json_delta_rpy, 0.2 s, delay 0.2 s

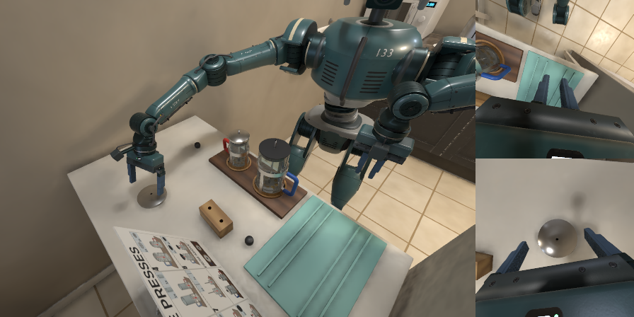R 660 -433 869, 34 5 -94, 14 -99 0, 110. L 348 141 1000, -1 0 -100, 4 100 0, 22. Base. Camera 873 79 1424, -60 -41 -68, -56 83 0

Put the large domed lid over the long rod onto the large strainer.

{"right": {"position": {"x": -0.8, "y": 0.3, "z": -21.5}, "rotation": {"roll": 0.0, "pitch": 0.2, "yaw": 0.0}}}
